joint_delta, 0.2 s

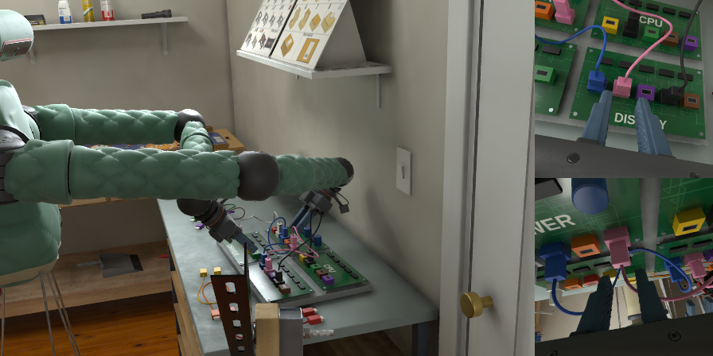R joints 84 10 -101 57 -57 106 47, 831 31 99, -69 -1 -73, 1 -100 0, 26. L joints 83 20 -103 122 -146 92 106, 656 -94 120, 68 0 -74, -1 -100 -1, 26. Torso joints 775. Base. Camera 262 -1561 745, 28 92 -28, 95 -31 -5

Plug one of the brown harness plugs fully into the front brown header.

R523514504533491484523500 L531506539501618490429500 B500500500
